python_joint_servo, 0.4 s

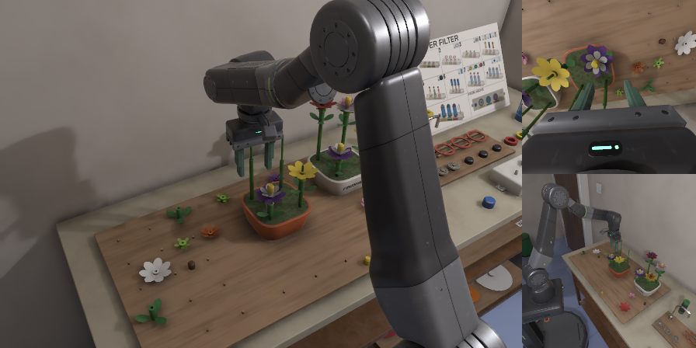R joints -25 36 75 -1 67 12, 580 166 213, 3 0 -100, -23 97 0, 55. Torso joints 456. Base. Camera -200 301 794, 78 -15 -60, -19 -98 0
arm.servo_j([-0.433, 0.634, 1.304, -0.012, 1.170, 0.206])
arm.gripper.move(0.055)
torso.move(0.456)
base.move(0.000, 0.000, 0.000)

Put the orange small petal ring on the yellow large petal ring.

arm.servo_j([-0.546, 0.773, 1.257, -0.014, 1.084, 0.410])
